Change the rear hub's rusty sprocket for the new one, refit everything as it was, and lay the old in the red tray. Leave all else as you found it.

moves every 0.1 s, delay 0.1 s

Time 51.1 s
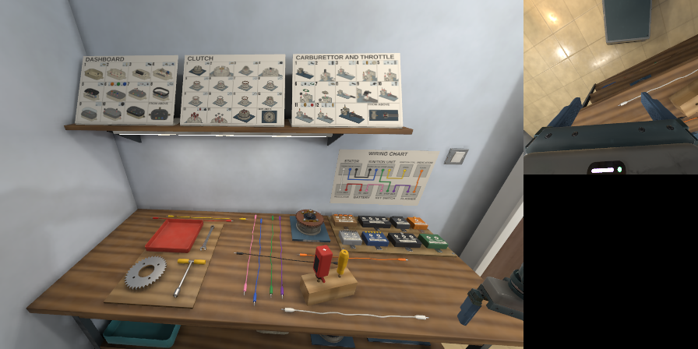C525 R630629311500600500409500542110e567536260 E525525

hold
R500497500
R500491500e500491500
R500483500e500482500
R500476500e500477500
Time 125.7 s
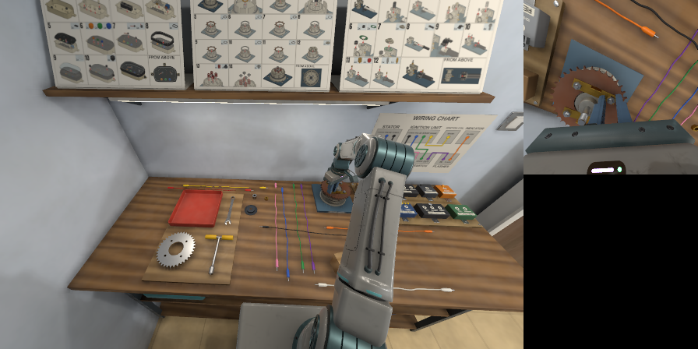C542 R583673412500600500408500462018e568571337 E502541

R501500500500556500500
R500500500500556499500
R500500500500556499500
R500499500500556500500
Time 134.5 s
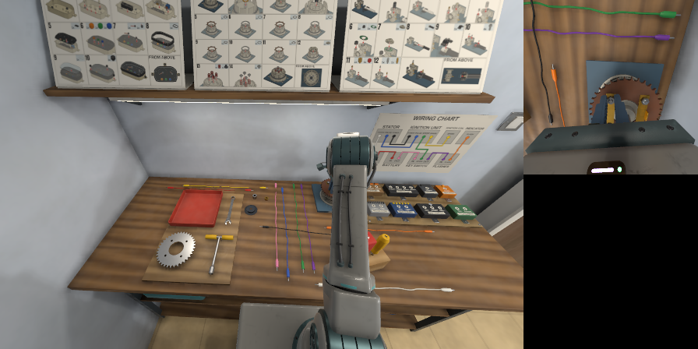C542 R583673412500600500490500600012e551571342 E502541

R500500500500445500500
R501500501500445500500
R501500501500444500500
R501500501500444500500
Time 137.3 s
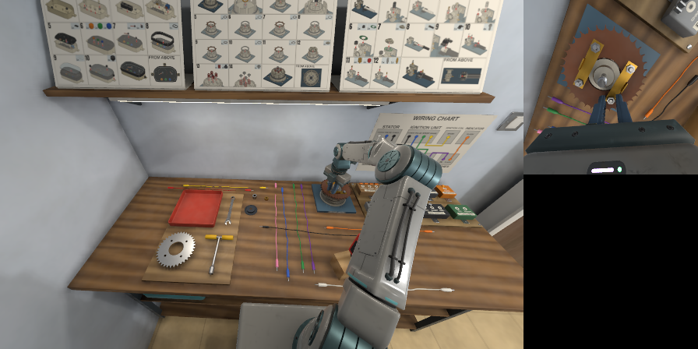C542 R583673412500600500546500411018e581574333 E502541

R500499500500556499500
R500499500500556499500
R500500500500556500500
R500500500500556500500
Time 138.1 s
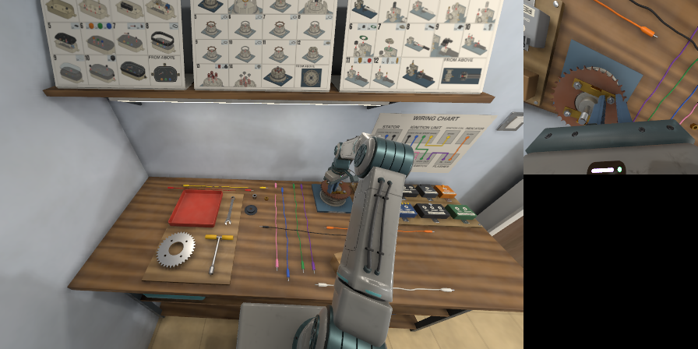C542 R583673412499600500407499462018e568570337 E502541

R500500500500555499500
R500500500500556500500
R500499500500556500500
R500500500500556500500
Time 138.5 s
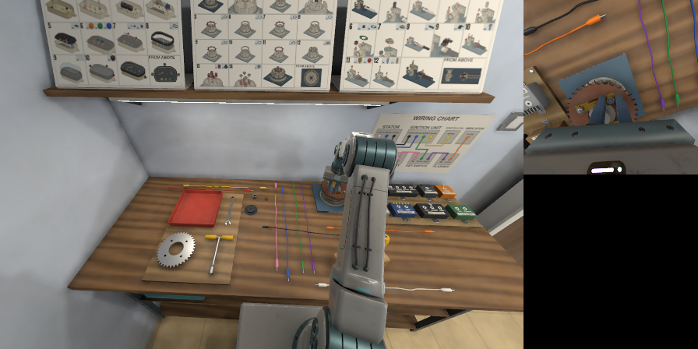C542 R583673412500600500406500533018e561570339 E502541

R500500500500556500500
R500500500500556500500
R500500500500556499500
R500500500500555499500
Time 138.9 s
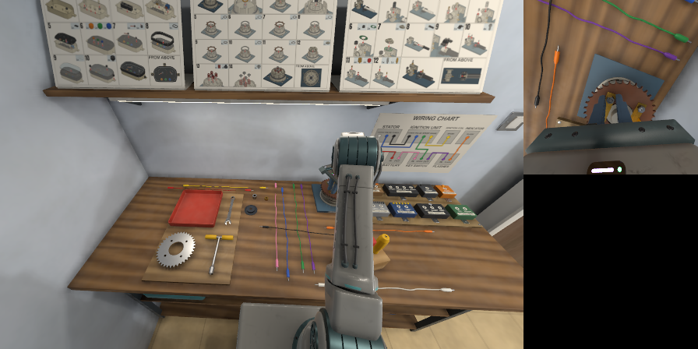C542 R583673412500600500470500595018e554571341 E502541

R500500500500555500500
R500500500500556500500
R500500500500555499500
R500500500500547499500
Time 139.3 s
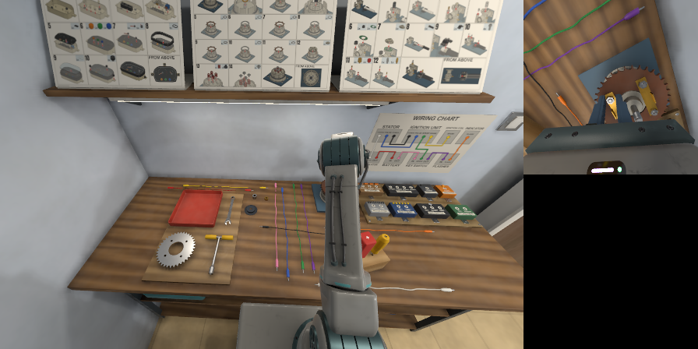C542 R583673412500600500550500587018e547573343 E502541

R500500499500537500500
R501500500501529500500
R500500500501522500482
hold
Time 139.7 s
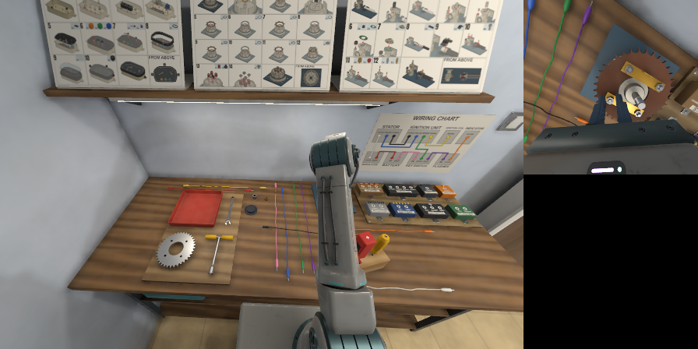C542 R583673412500600500587500550018e543574345 E502541

R501500499499498500500
R501500500500485500500
R501500500500473500500
R501500500500459500500
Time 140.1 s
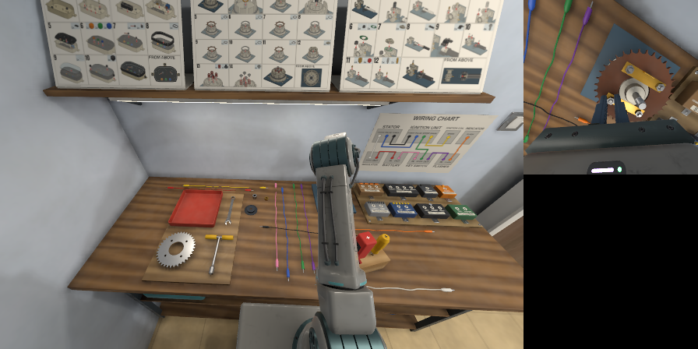C542 R583673412499600500585500553012e543574344 E502541

R501500500500449500500
R501500500500445500500
R501500500500444500500
R501500500500444500500
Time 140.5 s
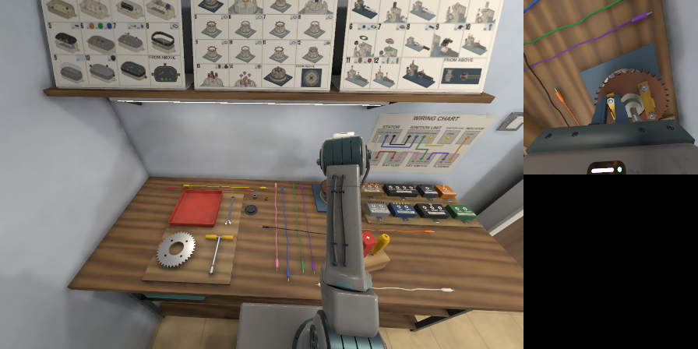C542 R583673412500600500531500595012e548572343 E502541

R501500500500444500500
R501500500500444500500
R501500501500444500500
R501500501500444501500
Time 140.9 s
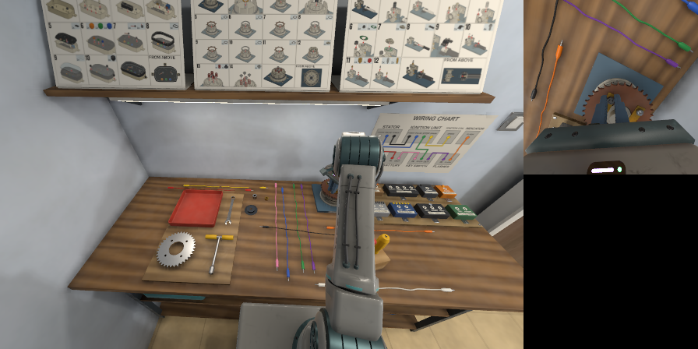C542 R583673412500600500443500582012e555570341 E502541

R501500501500444500500
R501500501500444500500
R501500501500444500500
R501500501500444500500
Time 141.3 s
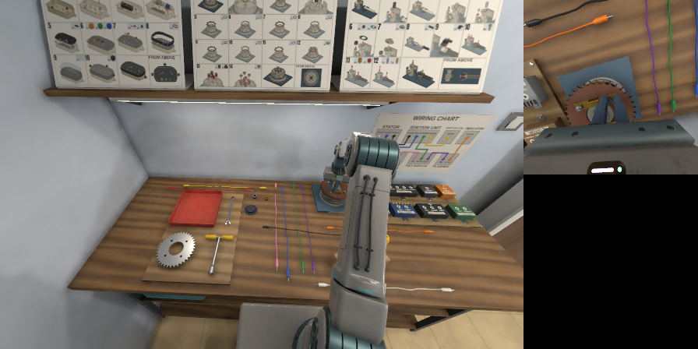C542 R583673412500600500401500513012e562570339 E502541

R500500501500444500500
R500500501500444500500
R500500501500444500500
R500500501500444500500
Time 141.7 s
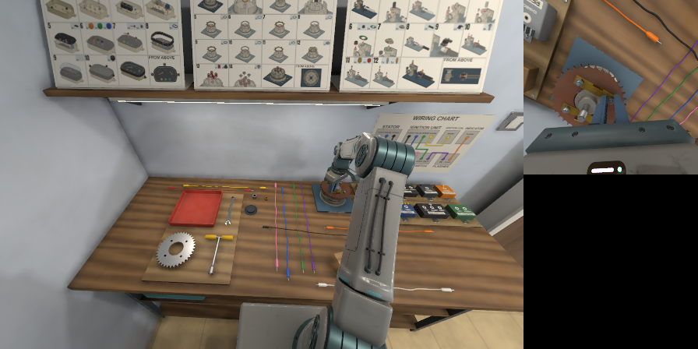C542 R583673411500600500417500444012e568570336 E502541

R500500501500444501500
R500500500500444501500
R500500500500444500500
R499500500500445500500
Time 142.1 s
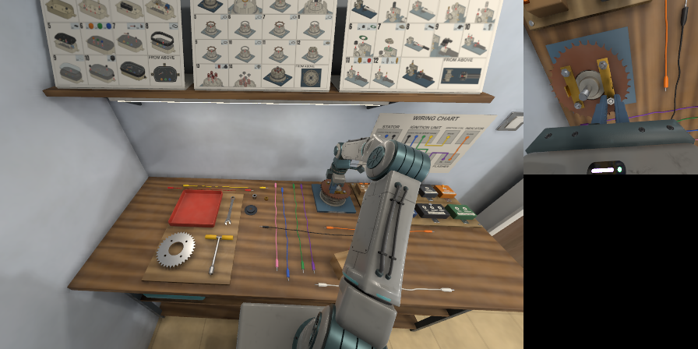C542 R583673412500600500496500400012e575572334 E502541

R499500500500445501500
R499500500500444501500e519509495
R499500500500448500500
R500500500500467500500
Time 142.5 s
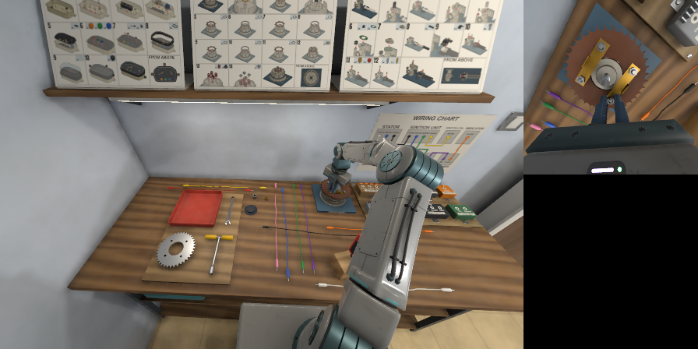C542 R583672412500600500570500429012e582574332 E502541

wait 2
R500500499500500500500
hold
R500499500
R500492500
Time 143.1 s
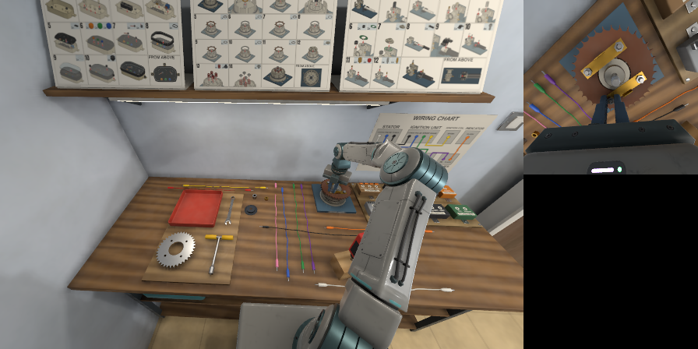C542 R583672412500600500583500444012e584575332 E502541

R499485499500503500500
R497480494500520500500
R493481488500538500500
R489488482500549500500
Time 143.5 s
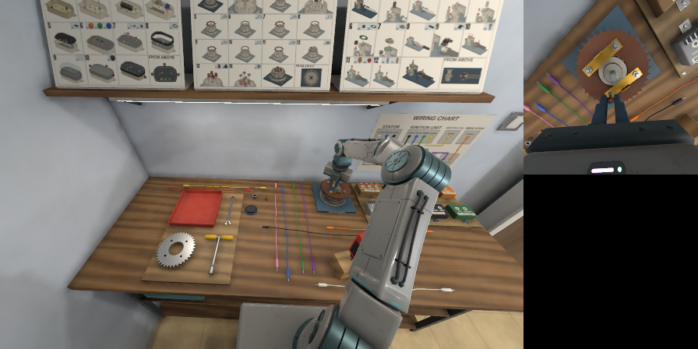C542 R582667411500600500575500434012e583572330 E502541

R486497477500553500500
R486506476500554500500
R486512476500554500500
R487516478500554500500
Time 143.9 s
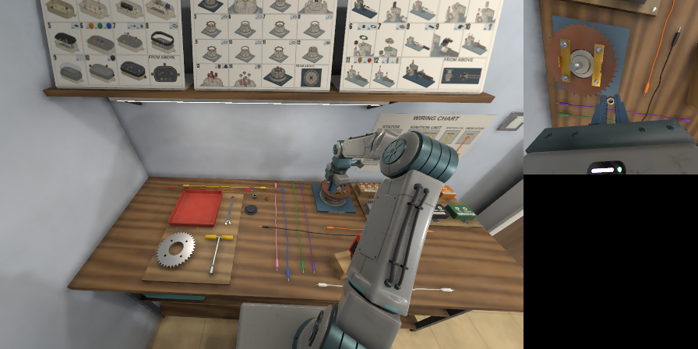C542 R577665402500600500510500400012e575561326 E502541

R488519480500555500500
R489521481500555500500
R490523483500554500500
R491524485500554500500
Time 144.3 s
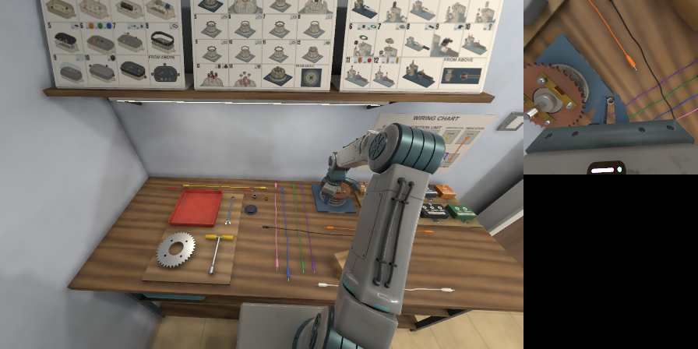C542 R572673393500600500434500425012e566557326 E502541

R492527487500554500500
R494528490500555500500
R496528493500554500500
R497526495500552500500
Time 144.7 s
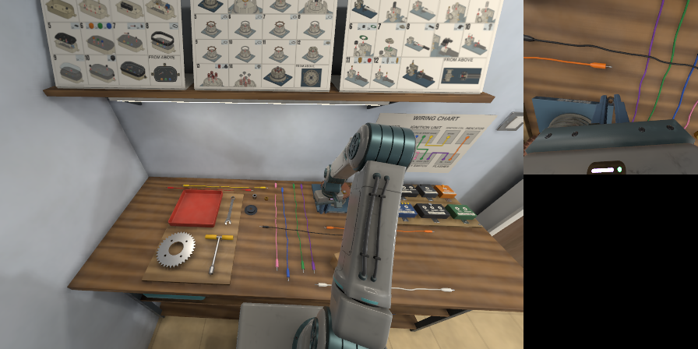C542 R569685387500600500400500495012e558559331 E502541

R499523498500546500500
R500517499500529500500
R500511500
R500505500
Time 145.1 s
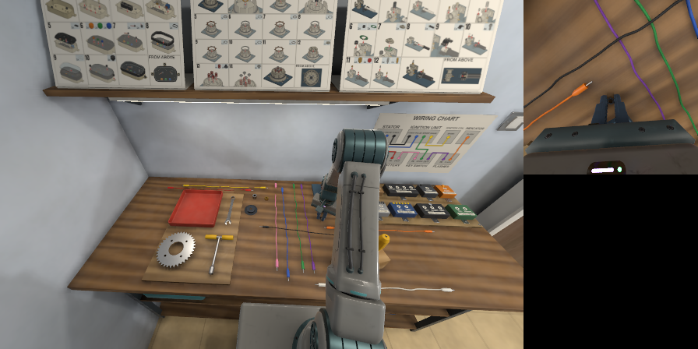C542 R568694386500600500417500555012e552564337 E502541

R499503500
hold
hold
R499503500500500500514
hold
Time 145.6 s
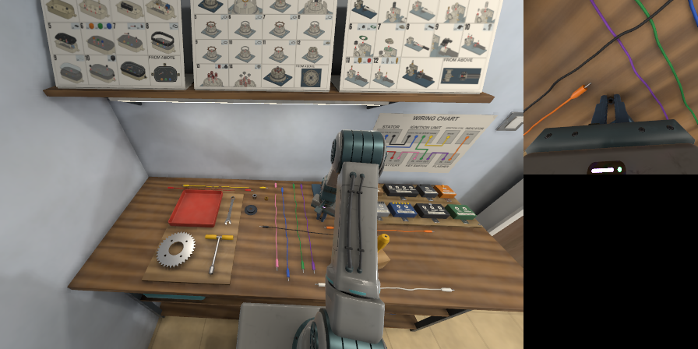C542 R568695386500600500418500557012e552565337 E502541

R499503500500499500500
R500502500
R500498500
R500490500
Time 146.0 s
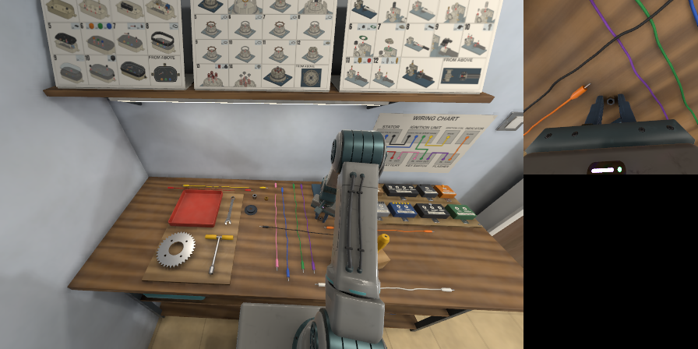C542 R568695386500600500418500557026e552565337 E502541

R502477503500502500494
R505465506500507500500
R509459512500514500500
R514456518500520500500
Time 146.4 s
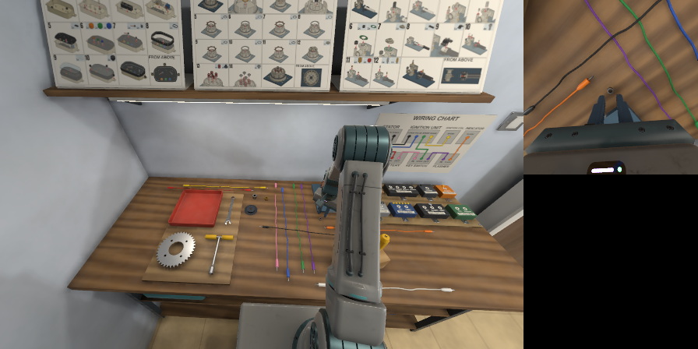C542 R570684388500600500422500562020e551560334 E502541

R519456524500526500500
R522459528500530500500
R525464531499534500500
R527468534499537500500
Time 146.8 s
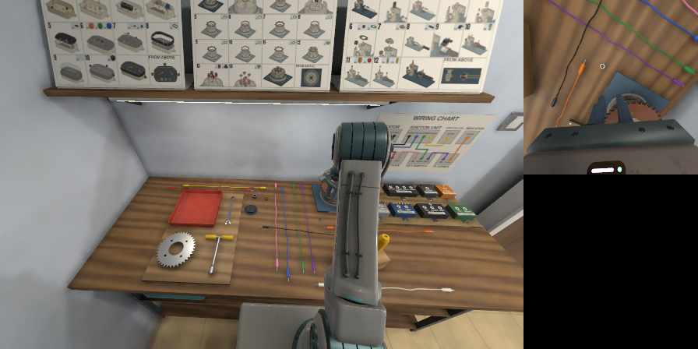C542 R578666399500600500453500588020e549557331 E502541

R529474537500537500500
R531480540501537499500
R531490539500536499500
R528503535500534500500
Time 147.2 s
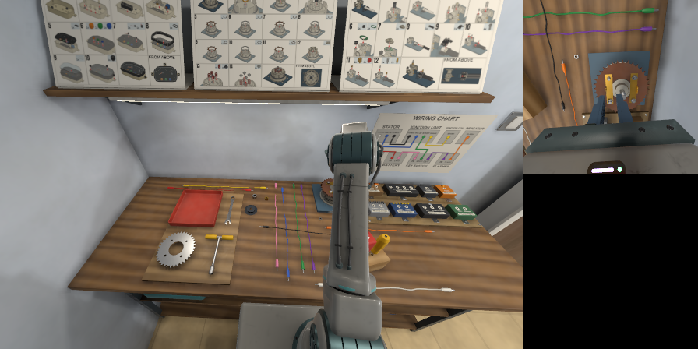C542 R590655415500600500506500600020e551567339 E502541

R524517528501530500500
R518529521501526500500
R511533514501520500500
R505532507500512499500
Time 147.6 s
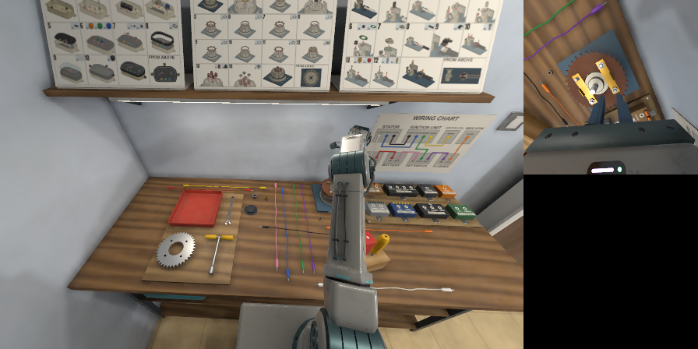C542 R599664426499600499546501589020e559587348 E502541

R502524502501506499500
R500518500
R500511500
R500505500500500500500
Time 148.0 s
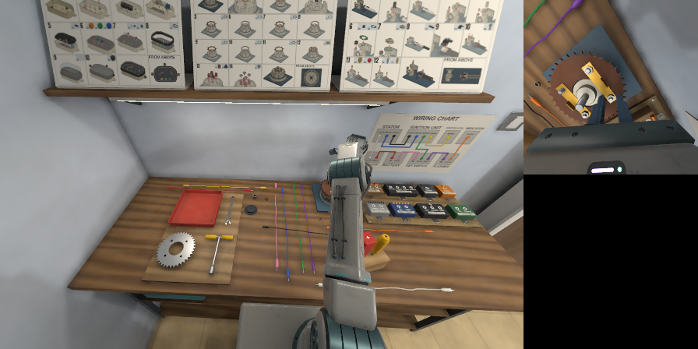C542 R599673427500600500554500584020e560594351 E502541

hold
hold
hold
R500500500500498500480
R500500500500494500500
